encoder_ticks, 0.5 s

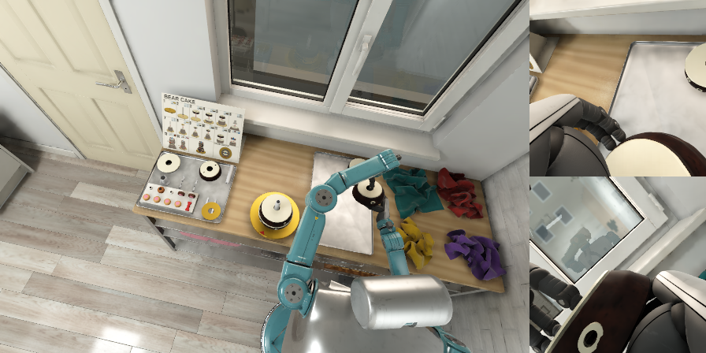R joints 36 5 -35 105 1 -38 105, 594 52 225, 38 92 -7, 92 -38 0, 40, tips 15 9 124, 15 85 125, 6 44 72. L joints 115 7 -95 52 93 -102 111, 606 82 258, -16 -39 -91, -34 -84 42, 57, tips 15 -11 124, 24 -83 125, 7 -83 125. Torso joints 259. Base. Camera -74 341 1263, 48 12 -87, 36 -93 7
2457,2107,1647,3246,2064,1614,3247,40,15,9,124,15,85,125,6,44,72,3360,2132,968,2638,3104,891,3310,57,15,-11,124,24,-83,125,7,-83,125,259,0,0,2048

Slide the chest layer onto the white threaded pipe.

2458,2106,1646,3244,2064,1614,3247,41,15,9,124,15,84,125,6,44,71,3359,2132,968,2636,3104,892,3309,57,15,-12,124,24,-83,125,7,-82,125,259,-48,130,1972
